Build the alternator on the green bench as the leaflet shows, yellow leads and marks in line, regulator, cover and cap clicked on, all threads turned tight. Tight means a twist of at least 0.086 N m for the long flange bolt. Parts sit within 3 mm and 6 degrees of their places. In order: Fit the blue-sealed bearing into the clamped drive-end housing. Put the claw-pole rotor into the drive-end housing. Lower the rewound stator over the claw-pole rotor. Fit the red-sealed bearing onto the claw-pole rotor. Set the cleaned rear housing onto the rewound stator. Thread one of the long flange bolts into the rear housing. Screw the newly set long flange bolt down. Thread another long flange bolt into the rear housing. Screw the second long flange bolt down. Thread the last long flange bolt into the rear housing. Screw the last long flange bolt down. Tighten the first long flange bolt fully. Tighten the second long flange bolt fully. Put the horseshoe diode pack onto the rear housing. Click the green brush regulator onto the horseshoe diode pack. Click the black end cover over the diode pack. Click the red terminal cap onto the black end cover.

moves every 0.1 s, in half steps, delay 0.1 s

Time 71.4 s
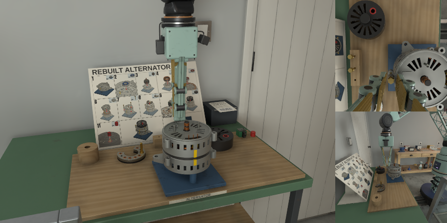C521 R507569437500600500519500402022e562435345

R500500500500420500500
R500500500500420500500
R500500500500420500500
R500500500500420500500
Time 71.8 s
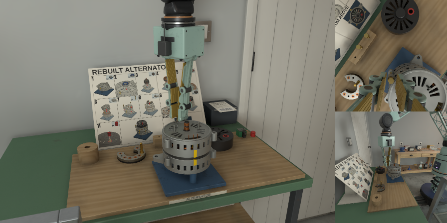C521 R507569437500600500573500431022e562435345

R500500500500420500500
R500500500500420500500
R500500500500422500500
R500500500500422500500
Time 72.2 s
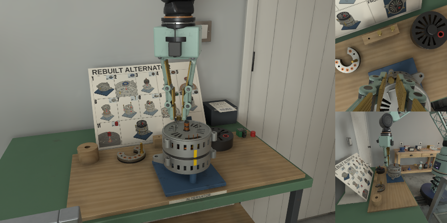C521 R507569437500600500599500486022e562435345

R500500500500420500500
R500500500500420500500
R500500500500420500500
R500500500500420500500
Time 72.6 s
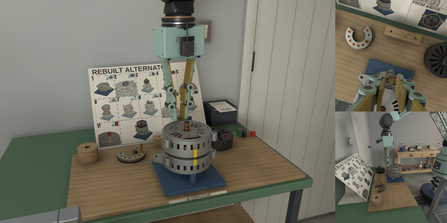C521 R507569437500600500589500546022e562435345

R500500500500420500500
R500500500500420500500
R500500500500420500500
R500500500500420500500
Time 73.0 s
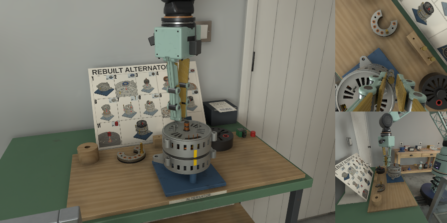C521 R507569437500600500545500589022e562436345

R500500500502420500500
R500500500502420500500
R500500498500422500500
R500500500500422498500
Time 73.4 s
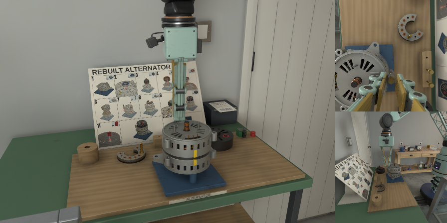C521 R507569437500600501485499599022e562435344

R500500500500420500500
R500500500500420500500
R502500500500420500500
R498500500500420500500
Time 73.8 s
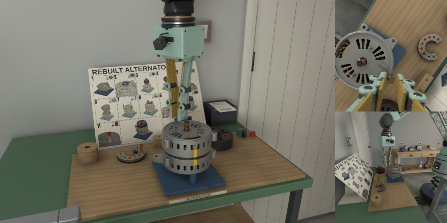C521 R507569437500600500431500572022e562435344

R500500500500428500500
R500502500500458500500
hold
hold
